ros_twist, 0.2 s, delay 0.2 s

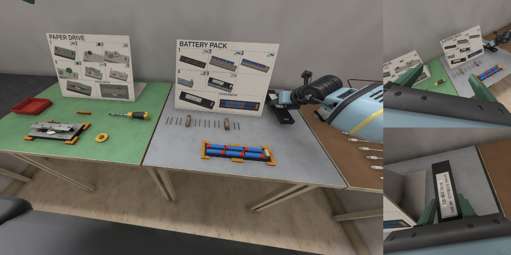R 743 -341 48, 65 4 -76, 7 -100 1, 51. L 397 241 452, 83 -27 -50, -48 -79 -38, 110. Base. Camera 210 9 430, 65 8 -75, 12 -99 0

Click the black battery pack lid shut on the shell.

right_twist: {linear: {x: -0.221, y: 0.022, z: 0.109}, angular: {x: -0.01, y: 0.01, z: 0.02}}
right_gripper: {position: 0.040}
left_twist: {linear: {x: 0.000, y: 0.000, z: 0.000}, angular: {x: 0.00, y: 0.00, z: 0.00}}
left_gripper: {position: 0.110}
cmd_vel: {linear: {x: 0.000, y: 0.000}, angular: {z: 0.00}}
